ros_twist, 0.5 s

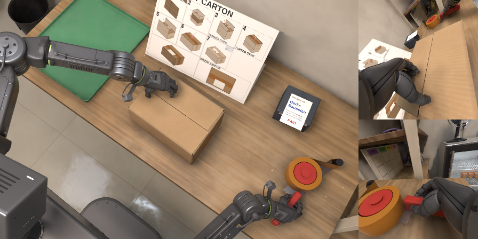R 544 -468 37, 74 -10 -66, -14 -99 0, 17, tips 13 25 104, 18 53 105, 3 54 105, -11 55 102, -23 70 92. L 552 65 136, 0 -1 -100, -65 76 -1, 61, tips 12 -2 104, 17 -74 105, 3 -76 105, -11 -78 102, -23 -79 90. Base. Camera 192 -275 1182, 29 21 -93, 59 -81 0

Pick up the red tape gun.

right_twist: {linear: {x: 0.001, y: 0.000, z: 0.078}, angular: {x: -0.03, y: 0.00, z: 0.02}}
right_gripper: {position: 0.001}
right_thumb: {thumb_x: 0.002, thumb_y: 0.007, thumb_z: -0.007}
right_index: {index_x: 0.001, index_y: -0.005, index_z: -0.004}
right_middle: {middle_x: 0.000, middle_y: -0.002, middle_z: -0.002}
right_ring: {ring_x: 0.002, ring_y: -0.004, ring_z: 0.000}
right_little: {little_x: 0.000, little_y: -0.002, little_z: 0.000}
left_twist: {linear: {x: 0.000, y: -0.001, z: 0.000}, angular: {x: 0.00, y: 0.00, z: 0.00}}
left_gripper: {position: 0.062}
left_thumb: {thumb_x: 0.000, thumb_y: 0.000, thumb_z: 0.000}
left_index: {index_x: 0.000, index_y: 0.000, index_z: 0.000}
left_middle: {middle_x: 0.000, middle_y: 0.000, middle_z: 0.000}
left_ring: {ring_x: 0.000, ring_y: 0.000, ring_z: 0.000}
left_little: {little_x: 0.000, little_y: 0.000, little_z: 0.000}
cmd_vel: {linear: {x: 0.000, y: 0.000}, angular: {z: 0.000}}
